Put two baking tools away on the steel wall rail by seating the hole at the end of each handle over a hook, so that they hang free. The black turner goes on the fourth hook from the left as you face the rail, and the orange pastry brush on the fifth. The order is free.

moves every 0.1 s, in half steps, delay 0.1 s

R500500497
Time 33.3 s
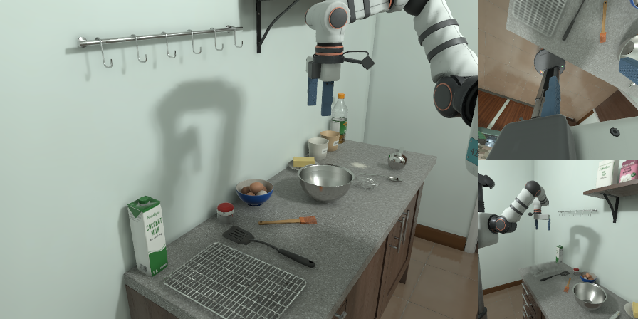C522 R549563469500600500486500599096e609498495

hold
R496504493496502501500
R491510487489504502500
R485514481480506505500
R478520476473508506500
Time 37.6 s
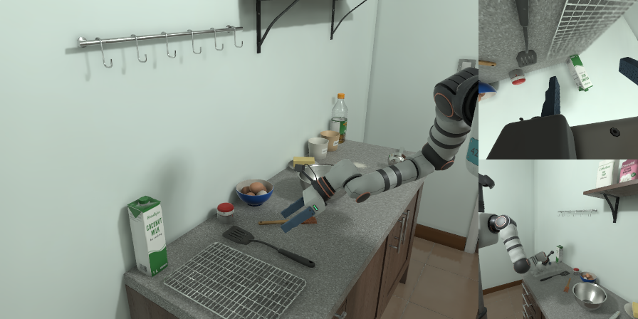C522 R528645490420560499489483402096e638602496

R493512507497512479460
R491516511496516469460
R492518512493518460471
R495518513491518451500
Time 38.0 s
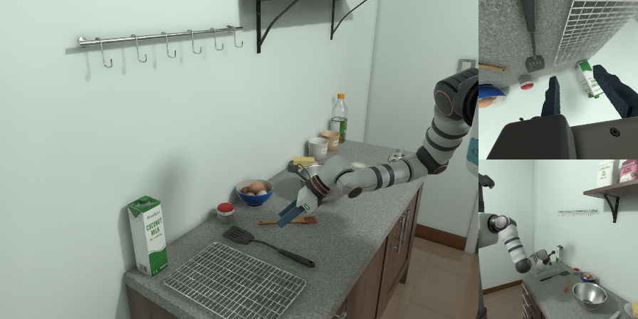C522 R526648492431572504477484404053e631605494

R499512511488518448500
R502508509487518447500
R508504509486516445500
R512500508486514445500
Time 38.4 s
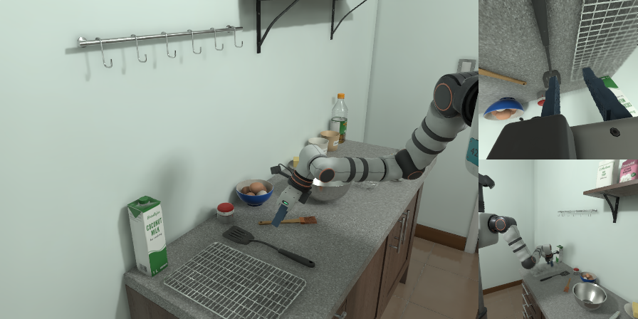C522 R526651495463593504459488410042e614606491

R518498505484514447500
R523498501480514448500
R524498500481512455500
R523498498485510462500
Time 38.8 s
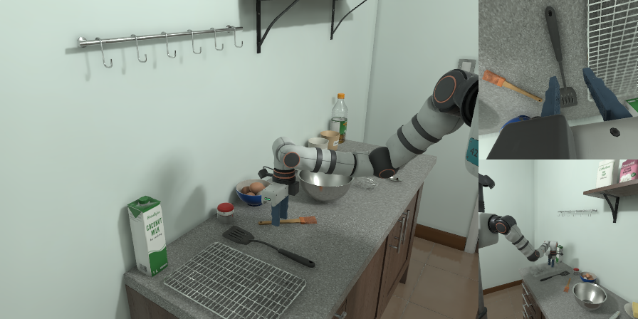C522 R529651496503600492446495416042e594602486

R518498499489508473500
R514498498492506483500
R510498499
hold
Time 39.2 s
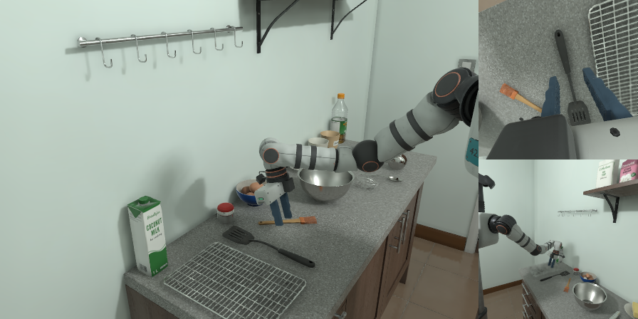C522 R533651496524595481440499420042e584596483

hold
hold
hold
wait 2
R504498499
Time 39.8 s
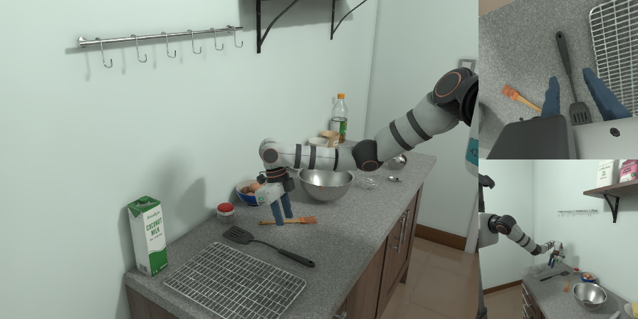C522 R533651496524595481440500420042e584596483

hold
hold
hold
R501502499
R501514499e496514498
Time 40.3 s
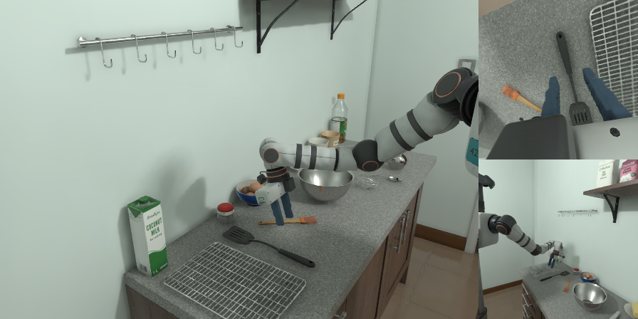C522 R533651496524595482440500420042e584596483

R501530499e496530498
R501544499e496538498
R501546499500500500500e494538497
R503542497e496538498
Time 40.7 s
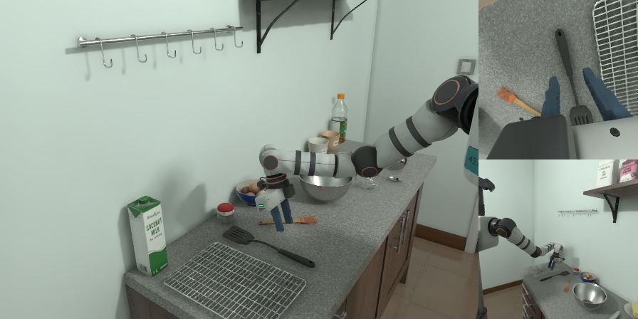C522 R533658496524595481440500420042e584601483

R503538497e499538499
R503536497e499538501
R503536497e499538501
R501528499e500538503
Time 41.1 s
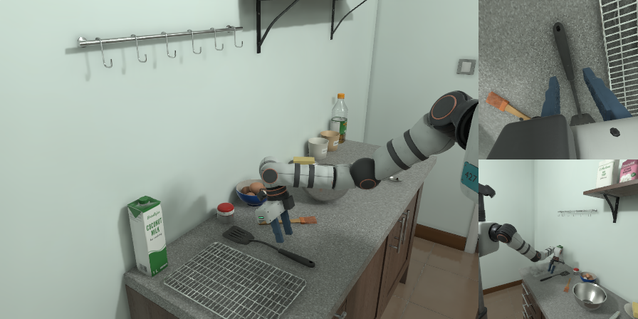C522 R533667496525595481440500420042e584610483

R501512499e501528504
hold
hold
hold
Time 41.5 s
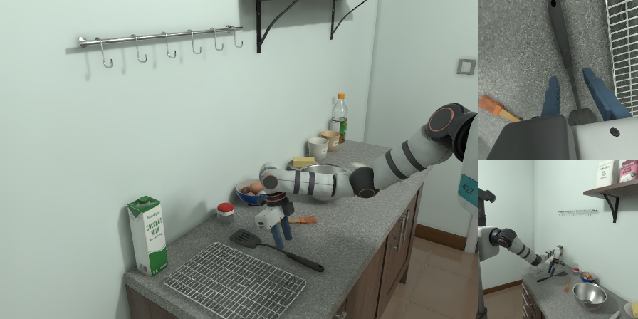C522 R533671496525595481440500420042e584616483

hold
R509502489
R519504480
R533508470
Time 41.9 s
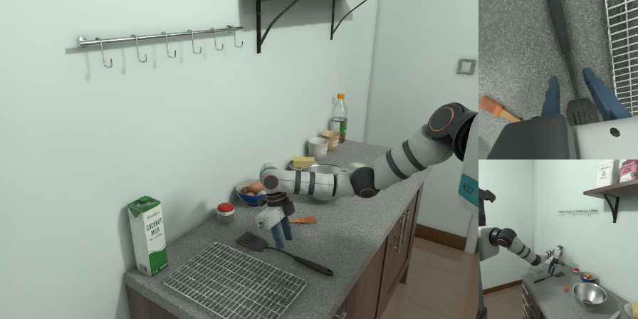C522 R534671496525595482440500420042e585616483

R539510462
R536512462
R530516467
R521522473
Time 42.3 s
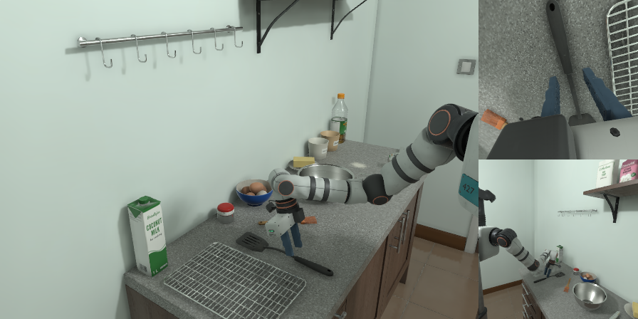C522 R541673489524595482440500420042e594622484

R511524479
R502520487
R500518494
R500512497
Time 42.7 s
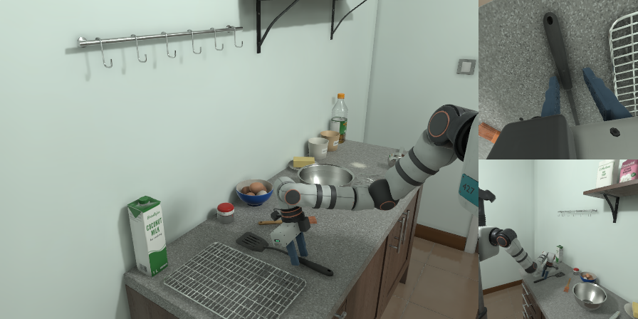C522 R543678484525595482440500420042e597625482

R501506499
R501502499
hold
hold
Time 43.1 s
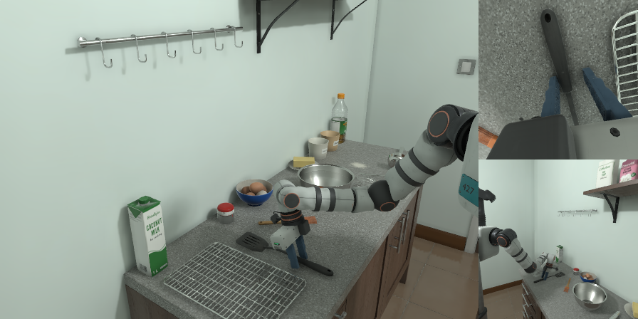C522 R543680484525595481440500420042e597625481

R501500499500500500460
R501500499500500500460
R501498499500500500460
R501498499500500500460
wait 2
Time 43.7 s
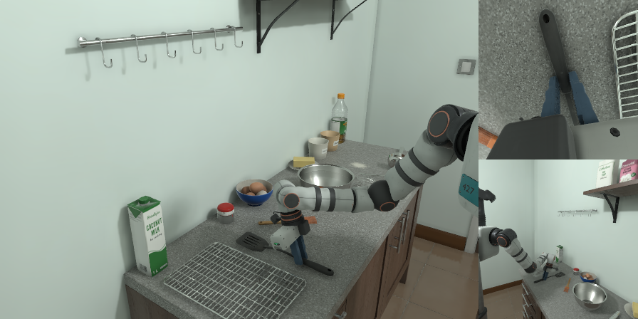C522 R543680484525595481440500420020e597625481

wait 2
R501496499
R501482499e500484500
R501466499e499466499
R500454497e499456501
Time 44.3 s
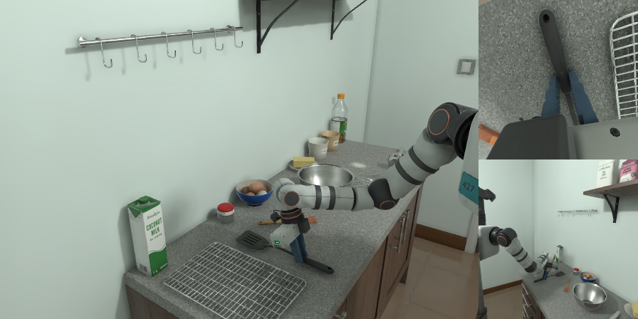C522 R543678484525595481440500420020e597624481

R500446497e500456503
R501448499e501458504
R501456499e500460503
R501462499e500462500
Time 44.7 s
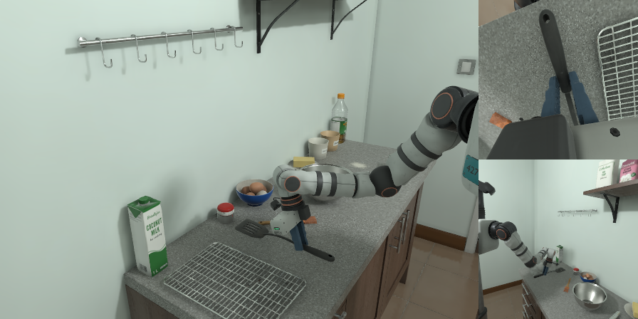C522 R543667484525595481440500420020e597614482

R501464499e500462500
R501474499e499462496
Re499478496
hold
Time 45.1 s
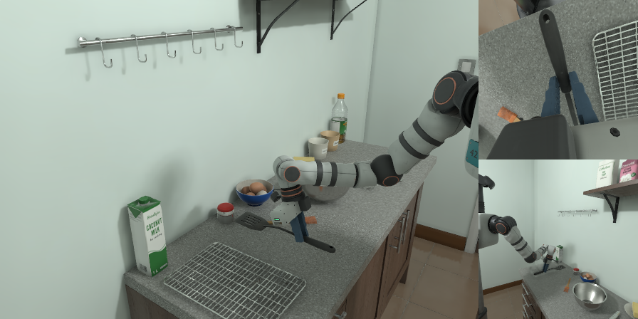C522 R543660484525595481440500420020e597606481

R501498499
hold
hold
R492488500501506501500
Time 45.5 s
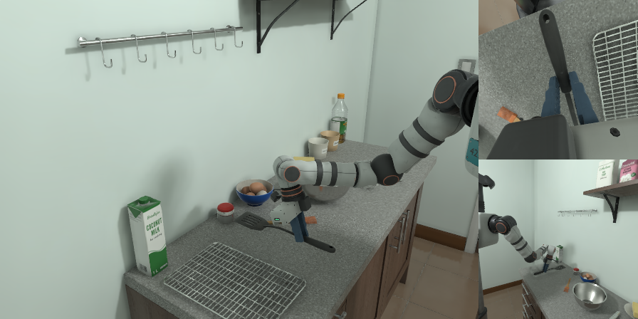C522 R543661484525595481440500420020e597605481

R479474500503512506500
R463456501502518509500
R449438503502528511500
R435420505503538516500
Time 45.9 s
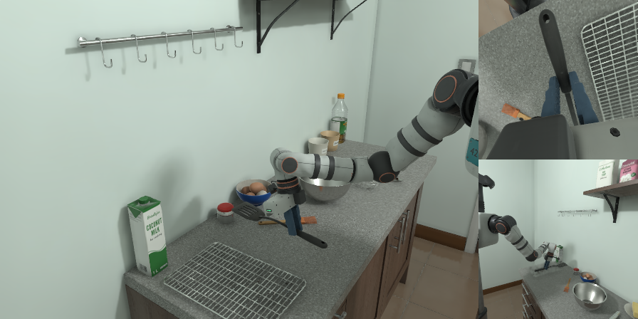C522 R537654485518596480431498427020e595604482

R427408506503544519500
R429402508502548520500
R432400511502552520500
R436400512501554518500
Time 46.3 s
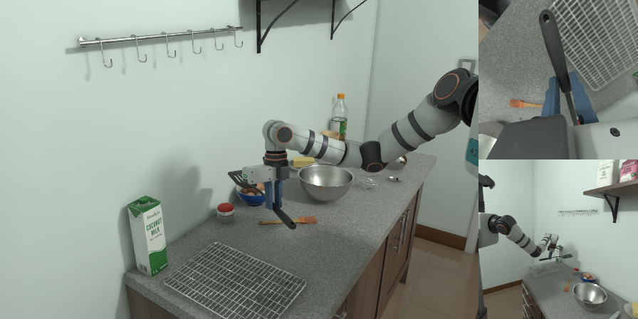C522 R521633487498598479411488456020e588598486

R437400514501554518500
R443400514501554518500
R445398514499554520500
R450396513496554520500
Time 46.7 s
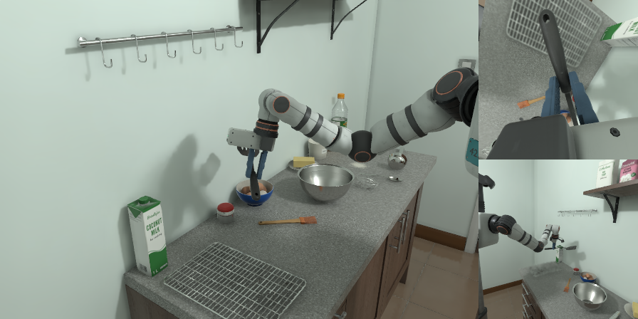C522 R507611491476596484403475496020e581590487

R454392512493554520500
R461392514492554521500
R465394515491554519500
R471394516488554519500
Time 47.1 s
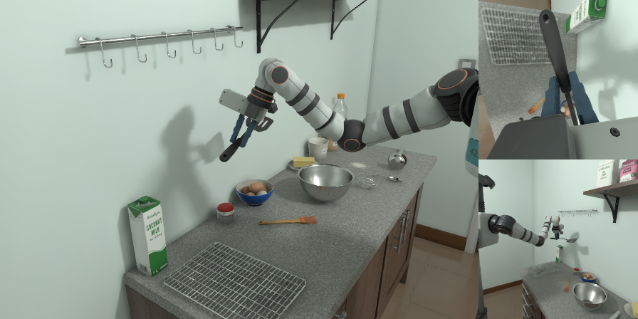C522 R497588494457590493415463538020e573582484

R475394517486554518500
R481394515486554518500
R487392515484552518500
R492392512481552517500
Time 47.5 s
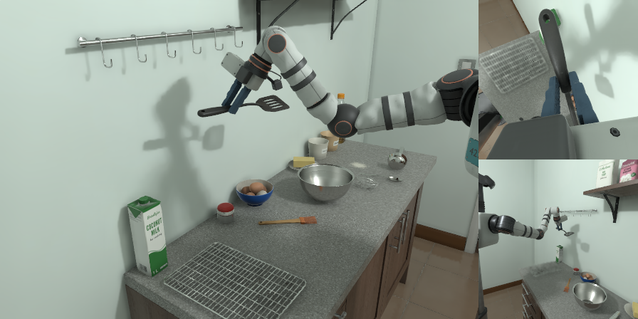C522 R491564498445583504444460573020e565570479

R499392511481552517500
R502394511481552515500
R505400512480552513500
R506414516478552512500
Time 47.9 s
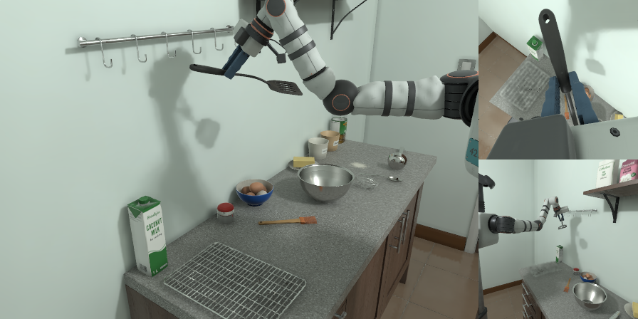C522 R490541502439578515483469594020e560553473

R505432523478552512500
R501456531478552509500
R500476538481550506500
R498492537484542503500
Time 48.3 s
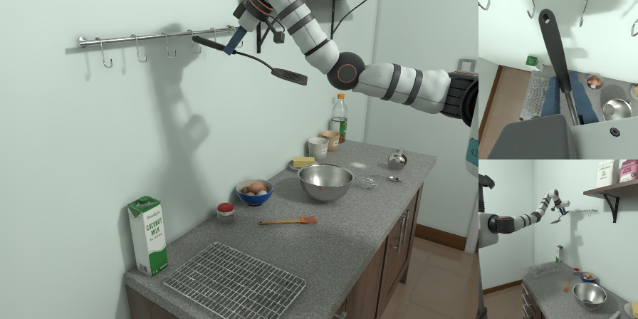C522 R490528508442577526524486596020e561537470

R498502531489534502500
R499506520493522501500
R501504510496512501500
R503502503497506500500
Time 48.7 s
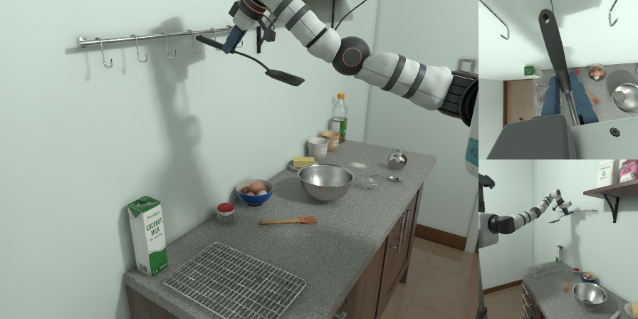C522 R489529514447579532545494589020e563529471

hold
hold
hold
hold
R506498497
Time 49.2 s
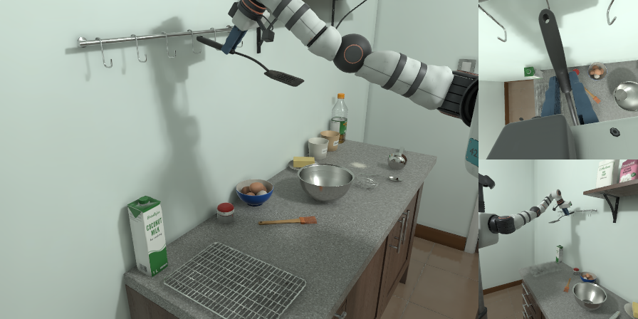C522 R489529515448579532547495588020e564527471

R507498496
hold
hold
hold
R506500500503496500500
